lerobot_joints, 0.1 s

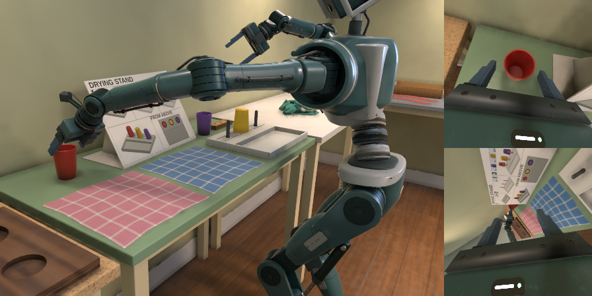R joints 113 46 -88 120 -91 49 127, 450 -21 346, 49 64 -59, -44 -41 -80, 75. L joints 92 62 -113 54 -63 29 -20, 642 568 101, 71 1 -70, 0 -100 -2, 88. Torso joints 354. Base. Camera -258 1165 436, 51 -80 -31, -84 -54 3
{"right_j1.pos": 113.5, "right_j2.pos": 45.9, "right_j3.pos": -88.1, "right_j4.pos": 120.2, "right_j5.pos": -91.1, "right_j6.pos": 49.2, "right_j7.pos": 127.0, "right_grip.pos": 68, "left_j1.pos": 91.9, "left_j2.pos": 61.9, "left_j3.pos": -112.9, "left_j4.pos": 53.7, "left_j5.pos": -62.9, "left_j6.pos": 29.3, "left_j7.pos": -19.6, "left_grip.pos": 80, "t1.pos": 354.3, "forward.pos": 0.0, "left.pos": 0.0, "turn_left.pos": 0.0}

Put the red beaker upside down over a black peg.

{"right_j1.pos": 113.5, "right_j2.pos": 45.9, "right_j3.pos": -88.1, "right_j4.pos": 120.2, "right_j5.pos": -91.2, "right_j6.pos": 49.2, "right_j7.pos": 127.0, "right_grip.pos": 68, "left_j1.pos": 84.2, "left_j2.pos": 54.6, "left_j3.pos": -107.1, "left_j4.pos": 41.3, "left_j5.pos": -55.7, "left_j6.pos": 30.1, "left_j7.pos": -28.3, "left_grip.pos": 80, "t1.pos": 354.3, "forward.pos": -0.1, "left.pos": -0.1, "turn_left.pos": 0.0}
